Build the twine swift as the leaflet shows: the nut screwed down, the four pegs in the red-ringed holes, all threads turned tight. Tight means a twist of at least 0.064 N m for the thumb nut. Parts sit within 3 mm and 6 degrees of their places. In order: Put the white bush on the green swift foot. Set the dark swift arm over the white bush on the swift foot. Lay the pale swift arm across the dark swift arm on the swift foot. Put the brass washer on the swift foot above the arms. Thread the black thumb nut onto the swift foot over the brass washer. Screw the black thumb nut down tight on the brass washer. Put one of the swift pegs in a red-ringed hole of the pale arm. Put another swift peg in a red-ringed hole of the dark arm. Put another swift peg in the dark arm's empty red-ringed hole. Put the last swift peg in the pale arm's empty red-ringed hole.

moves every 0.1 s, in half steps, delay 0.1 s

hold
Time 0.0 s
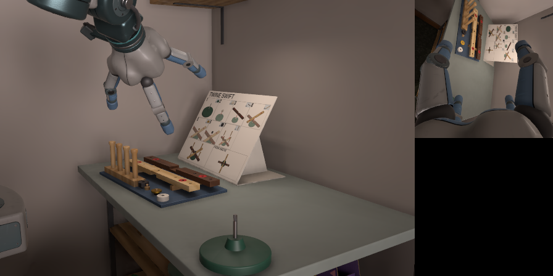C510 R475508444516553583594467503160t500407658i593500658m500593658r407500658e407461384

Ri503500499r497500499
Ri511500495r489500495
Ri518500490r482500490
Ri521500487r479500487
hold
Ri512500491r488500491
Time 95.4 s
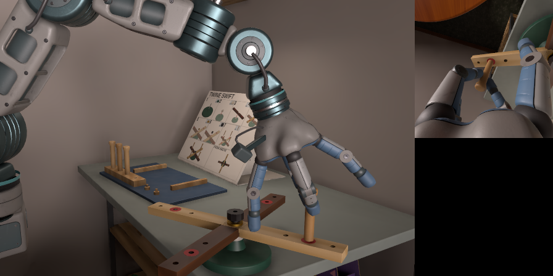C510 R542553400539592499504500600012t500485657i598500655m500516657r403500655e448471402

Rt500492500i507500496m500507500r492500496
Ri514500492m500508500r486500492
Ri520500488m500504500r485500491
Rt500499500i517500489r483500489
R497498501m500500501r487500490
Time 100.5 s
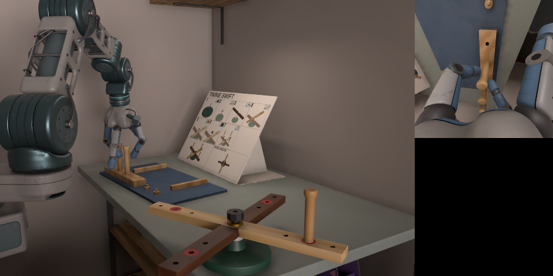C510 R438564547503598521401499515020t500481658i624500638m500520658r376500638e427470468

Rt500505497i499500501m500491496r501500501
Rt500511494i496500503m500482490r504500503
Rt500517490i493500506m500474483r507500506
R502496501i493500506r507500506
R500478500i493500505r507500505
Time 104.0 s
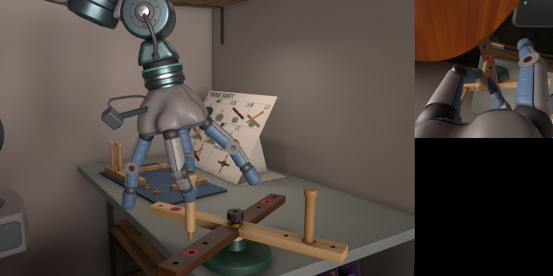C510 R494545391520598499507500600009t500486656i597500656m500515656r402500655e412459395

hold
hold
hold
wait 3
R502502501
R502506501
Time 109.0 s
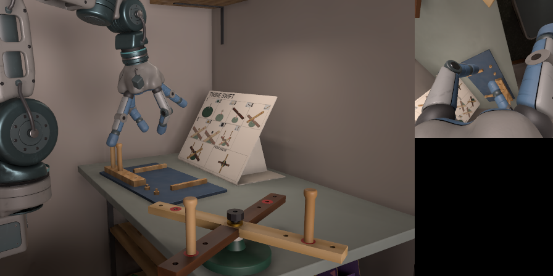C510 R466534486516596522419500559035t500472657i624500638m500527657r376500638e417458412

R444512613505468498500
R440514611505470498500
R437514609507474499500
R435516608507476499500
R431518606508476498500e507514570
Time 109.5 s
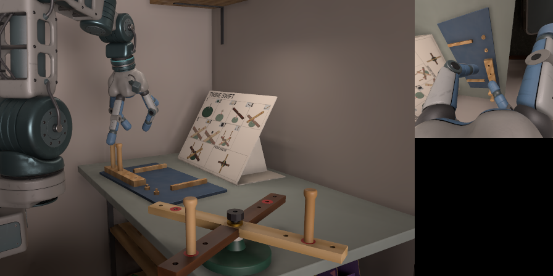C510 R451537517510595529406499533035t500472657i624500638m500527657r376500638e423459431

R431520606510474499500
R433522600510476499500
R439526596508478498500
R458538575506486497500
R479548550505492498500
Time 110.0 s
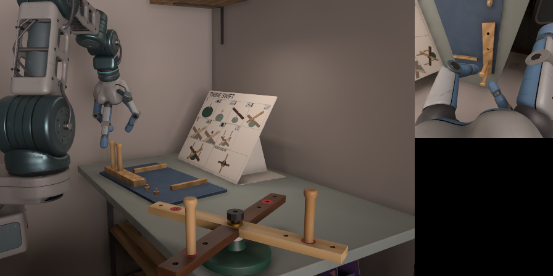C510 R431544547504593537400500510035t500472657i624500638m500527657r376500638e423463455

R495542529
R501530514
R502514505
hold
hold
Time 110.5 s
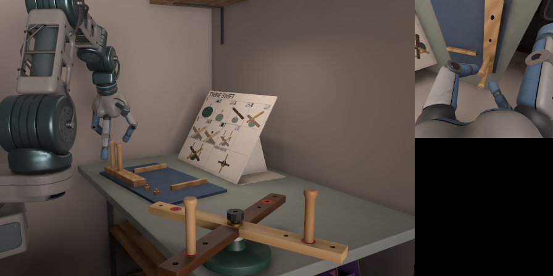C510 R429552553503592538400500508035t500472657i624500638m500527657r376500638e423466461

hold
hold
R501518507
R501534514
R501542519
R502540517
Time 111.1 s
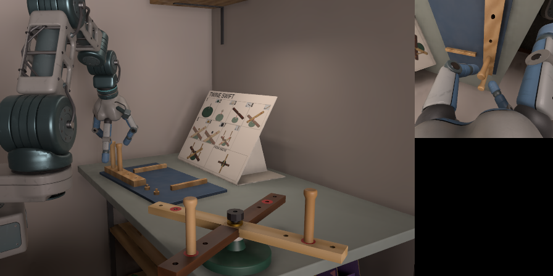C510 R430556554503592538400500508035t500472657i624500638m500527657r376500638e423467463

R502532513
R501524510t500506500m500495500
R502514505t500512500m500489500
R501506503t500512500m500489500
Rt500510500m500489500
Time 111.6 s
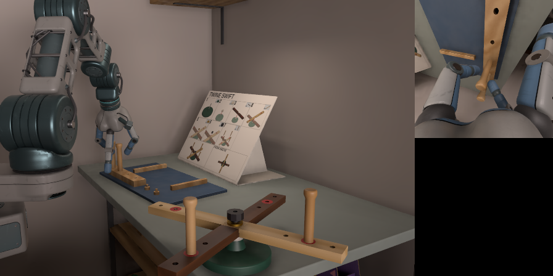C510 R430564558503592539400500508021t500481658i624500638m500521657r376500638e424470469

Rt500504498m500494498
Rt500509494i497500503m500486492r503500503
R500502500t500515490i494500506m500477485r506500506
R500498500t500516490i493500506m500476484r507500506
R500478500t500516491i492500506r508500506
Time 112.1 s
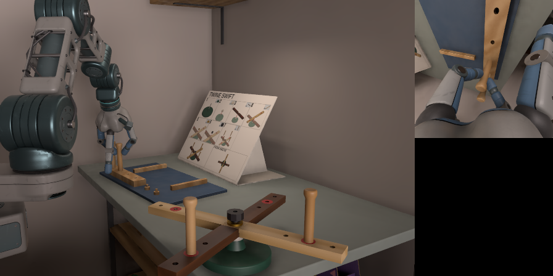C510 R430564558503592539400500508010t500486656i620500642m500515656r380500642e424470469

R502456497i493500506r507500506
R513440485500504500500t500515492i493500505r507500505
R528434470499508502500i493500505r507500505
R555446444499516502500
R577464420498522499500i496500503r505500503
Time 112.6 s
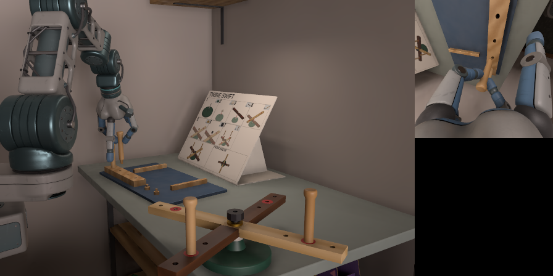C510 R434551553504592539401500512009t500486656i609500650m500515656r391500650e425465459

R589474408498526499500
R589476408500526500500
R589476408500526500500i502500499r503500502
R588478405500526500500
R588480405499528502500
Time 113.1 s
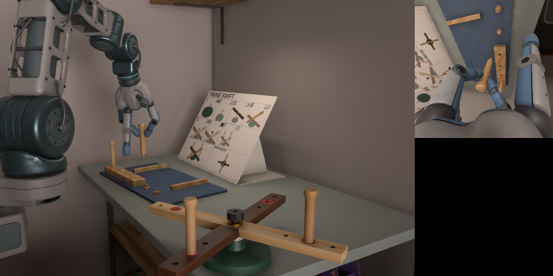C510 R458544528513592536406500535009t500486656i607500651m500515656r395500653e426461438

R589482408497530501500r500500499
R589484408497532501500
R589486408497532501500r500500499e504502456
R590486406498532499500r505500502
R590488406499534497500r506500503
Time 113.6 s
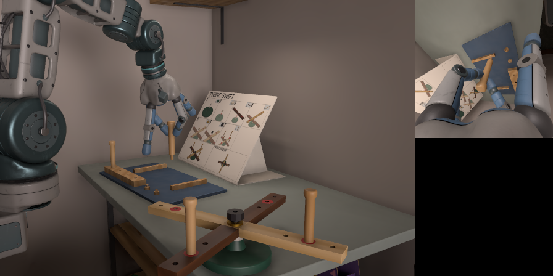C510 R482539503522593530420499560009t500486656i608500651m500515656r397500653e427460425

R588492409501534498500
R589492408500532500500
R591494404500532500500
R590496406500532500500
R590498408498532499500
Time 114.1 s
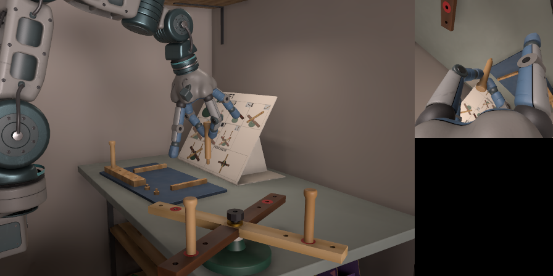C510 R506537477530593523442499581009t500486656i608500651m500515656r402500655e431461420

R590500406498532499500
R589502408499532497500
R583506414501530498500e542518487
R561526436501522498500
R538546462499512497500
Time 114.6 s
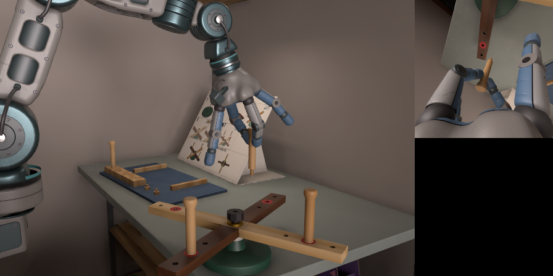C510 R527537455535593514465499594009t500486656i608500651m500515656r402500656e439464418

R517546486
R504534497
R498518499
hold
hold
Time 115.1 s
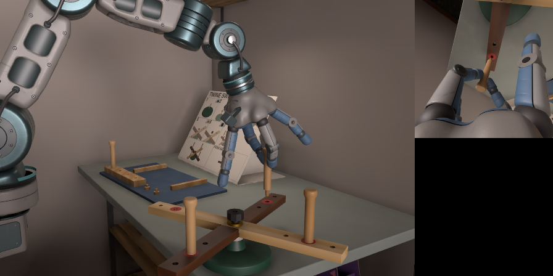C510 R532547449537592512470500595009t500486656i608500651m500515656r402500656e444466418

hold
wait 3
R500502500
R500506500
R502510501
R501512503
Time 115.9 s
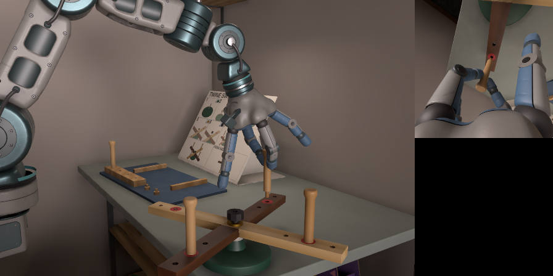C510 R532548449537592512470500595009t500486656i608500651m500515656r402500656e444466418

R499512502
R500510500
R500510500
R500510500
R500510500
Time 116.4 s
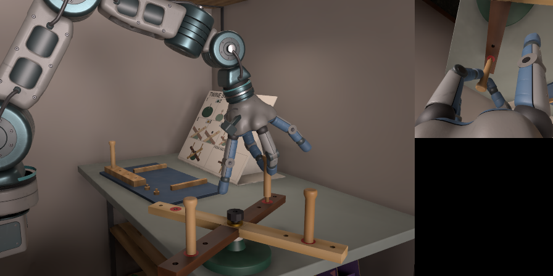C510 R532551450537592512470500595009t500486656i608500651m500515656r402500656e445467418

R500510500
R500510500
hold
hold
Rt500514492m500476484
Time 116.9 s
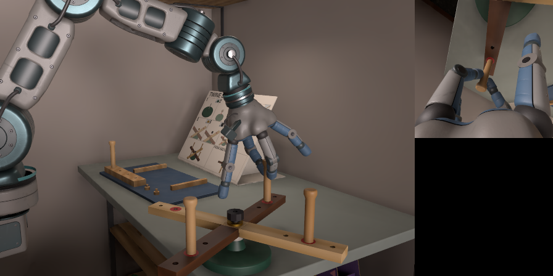C510 R532553450537592512470500595009t500486656i608500651m500515656r402500656e445467419

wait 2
Rt500507496m500487493
R500502500t500501500m500501500
Rt500498500m500502500
Rt500496500m500504500
Rt500494500i504500497m500505500r492500496
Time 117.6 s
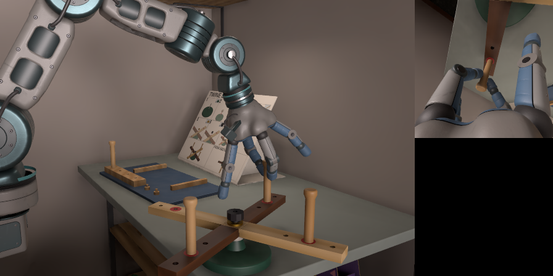C510 R532553450537592512470500595014t500484656i608500651m500517657r402500656e445467419

Rt500493501i507500495m500506501r485500492
Rm500504501r485500491
Ri506500495r486500490
Ri506500495r488500491
R498494499i507500494m500501500r490500492
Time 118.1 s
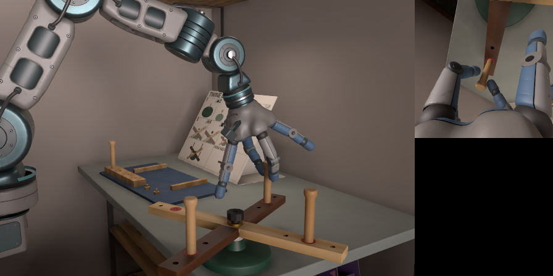C510 R532553450537592512470500595027t500477657i615500646m500523657r387500647e445467419

R490476497i507500494
R476454498t500496500m500505500r497500497
R459434507502498501500
R442428525502492501500
R427446553499480502500
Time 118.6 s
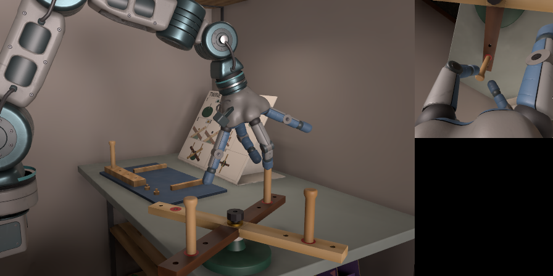C510 R526542450537592513468499595034t500473657i624500639m500527657r377500639e436463416

R418466578499470502500
R415482590500466500500
R413490593502466501500
R413494593502468501500
R415494594501468498500
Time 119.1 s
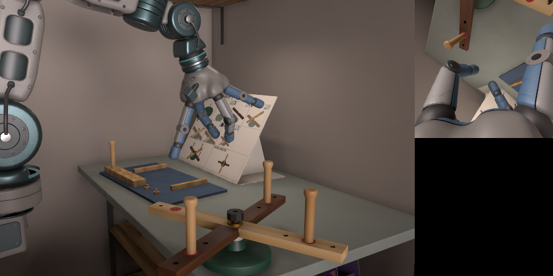C510 R506536469533592521447500585036t500473657i624500638m500528657r376500639e426460416

R416496593501468498500
R416498593500468500500
R416500593499468502500
R415500594499468502500
R416502593501468503500
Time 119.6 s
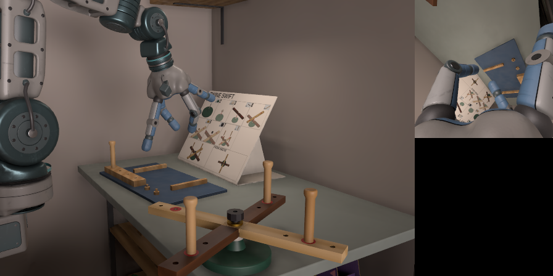C510 R483535495526592530424500565036t500473657i624500638m500528657r376500639e423459420

R416504593501468503500
R416506593502466501500
R416508593500468500500
R416508593497470501500e510512560
R415510594495474502500
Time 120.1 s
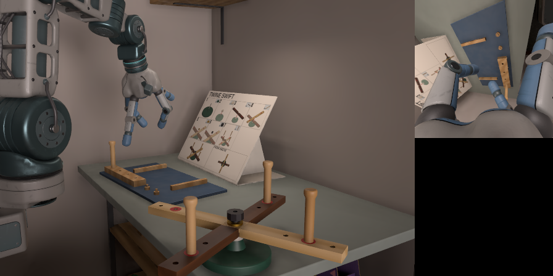C510 R458536523514592536407500537036t500473657i624500638m500528657r376500639e425460435

R416512593493476501500
R417512595493476501500
R417514595492476502500
R417516591492478502500
R420520590492478502500
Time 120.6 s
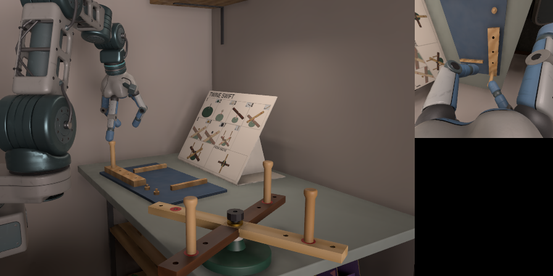C510 R437539545506595532402501517036t500473657i624500638m500528657r376500639e424463455

R431526583492480502500
R454540561496486503500
R476548539
R494540519
R500528509
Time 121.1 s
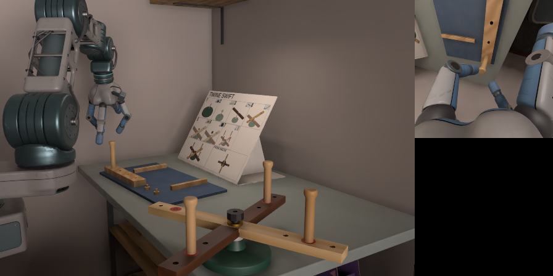C510 R422548564500596526400499503036t500473657i624500638m500528657r376500639e421469476

R501514503500500500500
hold
hold
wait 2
R499516506501500498500
R499534511
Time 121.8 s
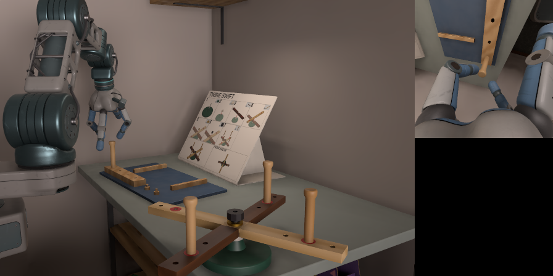C510 R422552565500596527400500503036t500473657i624500638m500528657r376500639e420471479

R498544512
R499542513
R500534509
R501524507t500505500m500494500e501516510
R500514504t500511500m500488500
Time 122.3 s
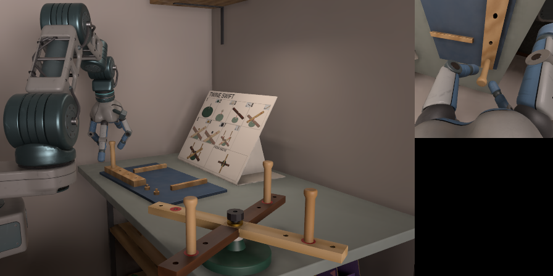C510 R421562569501596527400500503036t500473657i624500638m500528657r376500639e420475484

R500508500t500512500m500488500
R500502500t500511500m500489500
Rt500504498m500493497
Rt500509494i497500503m500484491r503500503
Rt500515490i493500506m500475484r506500506
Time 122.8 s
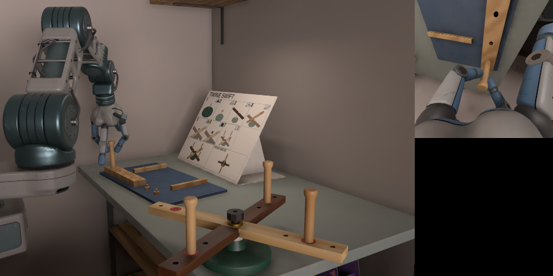C510 R421564569501596527400500503012t500485658i624500638m500516658r376500639e420476484

R500496500t500516490i493500506m500476484r507500506
R500478500t500516491i493500505m500476485r508500506
R501458498t500515492i493500505r507500506
R508442486500502500500i493500505r507500505
R517436466498504499500i493500505r507500505
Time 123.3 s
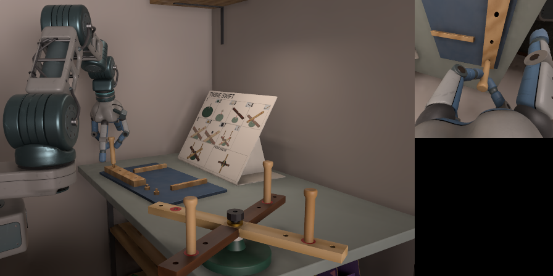C510 R422559569501596527400500503009t500486656i614500646m500514656r386500646e420474482

R533446434498508499500i493500505
R545462404500512500500i493500504r504500503
R554472388500514500500
R555474386499514502500i496500502r501500500
R554476388499514502500i495500502r498500498
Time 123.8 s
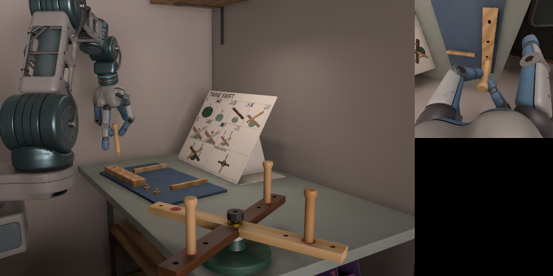C510 R432546546504596527401501513009t500486656i604500653m500514656r393500652e424464457

R555478386497516501500
R555480386497518501500i495500502
R556482387497522501500
R555484386497526501500
R555484386497528501500
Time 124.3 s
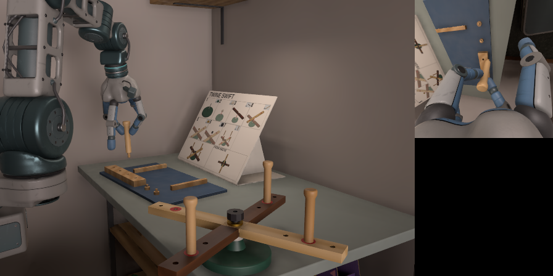C510 R447541516508596526405500530009t500486656i598500655m500514656r391500650e423459430

R555486386498528499500
R555490386498528499500
R555492386500530500500
R556492387500532500500
R556494387497534501500
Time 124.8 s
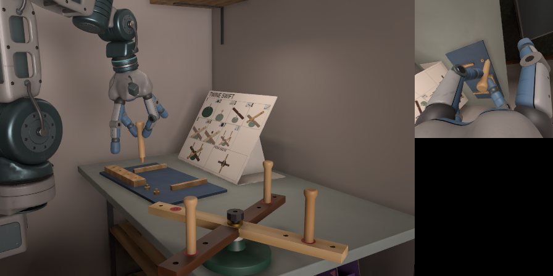C510 R460538488514596523414500552009t500486656i598500655m500514656r391500650e417459412

R555496386497538501500
R555498386497540501500e474498465
R555500386497542501500
R554502388498542499500
R552508399499538497500
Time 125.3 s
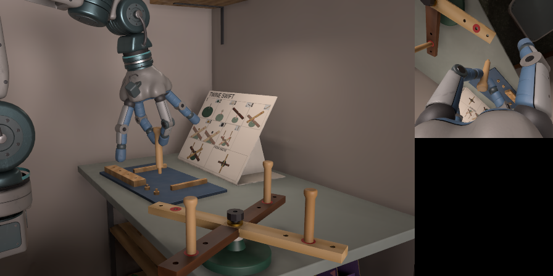C510 R477537454521597515441500581009t500486656i598500655m500514656r391500650e407459400

R538528425501526498500
R520546456501514498500
R509546484498506499500
R503532495
R500516500
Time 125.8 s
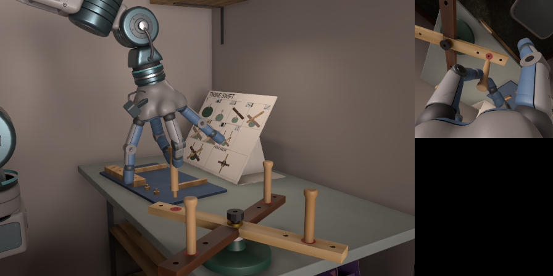C510 R484545440524596512455500589009t500486656i598500655m500514656r391500650e408458400

hold
hold
hold
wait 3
R500502500
R500506500
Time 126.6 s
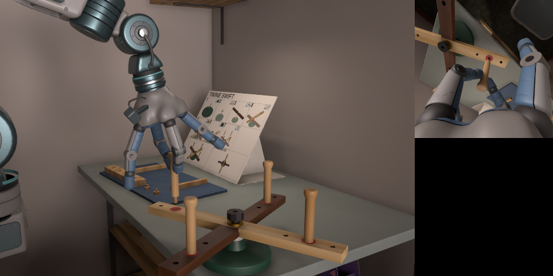C510 R484547440524596511455500589009t500486656i598500655m500514656r391500650e409458401

R500510500502500501500
R499510502
R499508502
R501508503
R502510501
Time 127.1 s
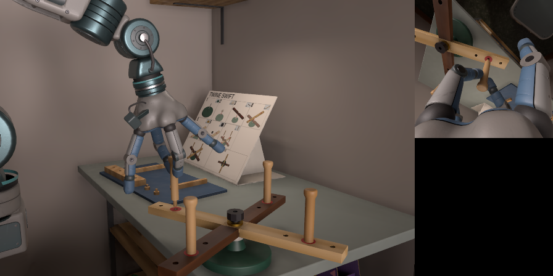C510 R484549440523596512455500589009t500486656i598500655m500514656r391500650e410458401

R501510498
R498510499
R500510500
R500510500
R500508500
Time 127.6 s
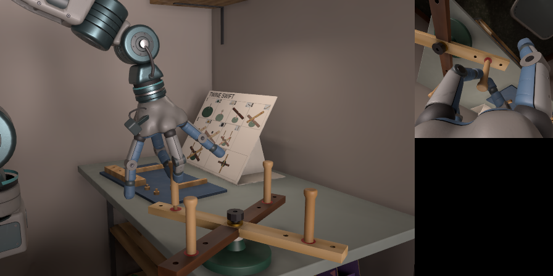C510 R484552440524596512455500589009t500486656i598500655m500514656r391500650e411458402

R500506500
hold
hold
hold
R500502500t500507496m500487493
Rt500499500m500500501
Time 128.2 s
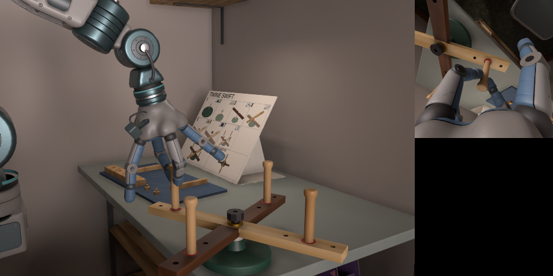C510 R484553440524596512455500589009t500486656i598500655m500514656r391500650e411458402

R500502500t500498500m500502500
Rt500497500m500504500
Rt500494500i508500496m500507499r496500497
Rt500494501i514500492m500507500r493500495
Ri515500491
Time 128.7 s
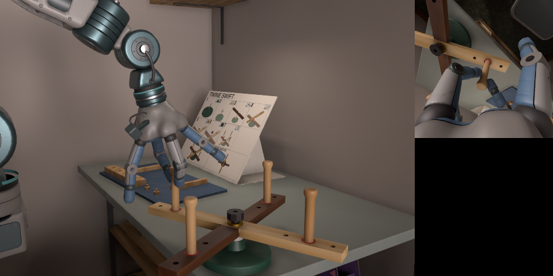C510 R484554440524596512455500589023t500478657i604500652m500521657r388500648e411458402

R498494499t500492501i514500491m500509501r494500495
R495478497t500491500i511500493m500509500r494500495
R491460495t500493500i509500493m500507500r494500495
R487442495i507500494r494500495
R491430495r495500496
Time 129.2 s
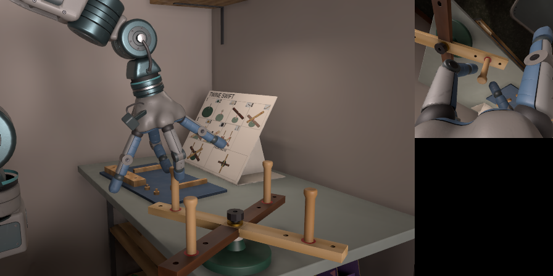C510 R482546439524596512455500589043t500469657i621500641m500531657r379500641e407458399

R503418499
R514416503
R527422508i501500499r499500499
R533436511
R529454509
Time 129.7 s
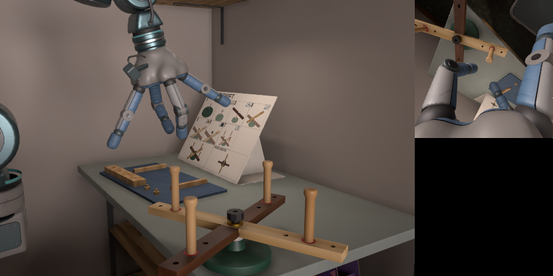C510 R486525440524596512455499590044t500469657i624500638m500531657r376500638e406459400

R519470506
R508486502
R502496501
hold
hold
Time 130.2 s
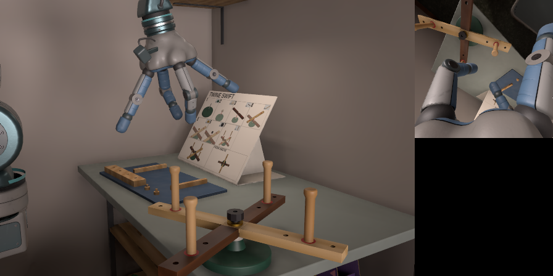C510 R489521441523596512455500589044t500469657i624500638m500531657r376500638e408458402

hold
hold
hold
hold
hold
